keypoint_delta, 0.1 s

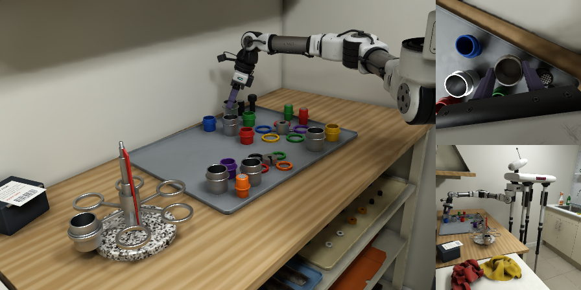R 21 464 1385, -37 93 3, 11 1 99, 50. Base. Camera 541, -2 41 91, 100 5 0

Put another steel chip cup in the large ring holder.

R493460487502501511499501488 B500500500
